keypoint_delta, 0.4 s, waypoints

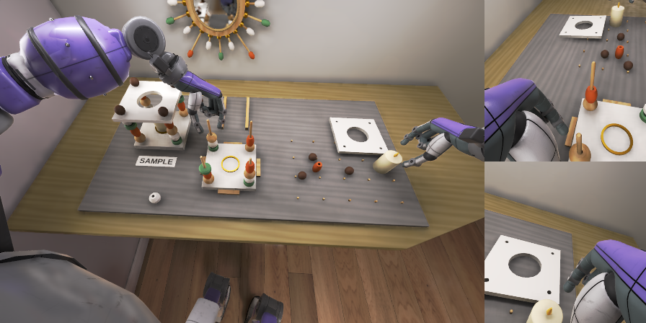R 405 394 265, -20 98 7, 34 0 94, 35, tips 15 12 124, 15 81 125, 7 44 74, -10 40 65. L -84 385 339, 4 89 -45, -84 -21 -49, 23, tips 14 -20 124, 15 -73 126, 7 -43 74, -10 -40 65. Base. Head 20 59. Camera 493, 0 86 52, 100 0 0

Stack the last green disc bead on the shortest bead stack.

R500500500499500496502500504t500500500i500500500m500500500r500500500 L469412559503512522498504515t500500500i500501500m500500500r500500500 B500500500 E500499
